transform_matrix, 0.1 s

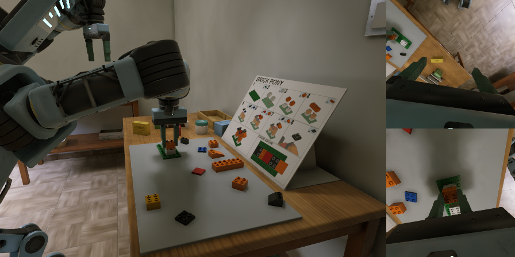R 509 -295 55, -1 0 -100, -85 52 1, 31. L 477 52 334, 0 0 -100, 0 100 0, 110. Base. Camera -32 -850 347, 73 61 -30, 64 -77 0
right matrix: -0.525 -0.851 -0.005 0.509 -0.851 0.525 0.004 -0.295 -0.001 0.007 -1.000 0.055; gripper: 0.031
left matrix: -1.000 0.000 0.000 0.477 0.000 1.000 -0.001 0.052 0.000 -0.001 -1.000 0.334; gripper: 0.110
base: 0.000 0.000 0.000

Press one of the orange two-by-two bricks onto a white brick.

right matrix: -0.526 -0.851 -0.011 0.509 -0.851 0.526 0.000 -0.296 0.006 0.009 -1.000 0.039; gripper: 0.020
left matrix: -1.000 0.000 0.000 0.478 0.000 1.000 0.000 0.052 0.000 0.000 -1.000 0.334
